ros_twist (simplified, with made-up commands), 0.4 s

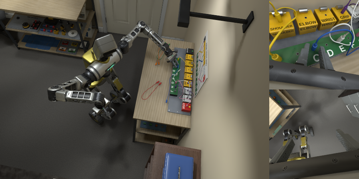R 340 -318 335, 0 0 -100, 0 -100 0, 110. L 429 547 66, 77 0 -63, 0 -100 0, 26. Base. Camera 836 -627 1634, -30 39 -87, 77 64 3

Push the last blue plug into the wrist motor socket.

right_twist: {linear: {x: 0.000, y: 0.000, z: 0.000}, angular: {x: 0.00, y: 0.00, z: 0.00}}
right_gripper: {position: 0.110}
left_twist: {linear: {x: -0.111, y: -0.051, z: 0.116}, angular: {x: -0.04, y: 0.30, z: 0.37}}
left_gripper: {position: 0.026}
cmd_vel: {linear: {x: 0.000, y: 0.000}, angular: {z: 0.000}}
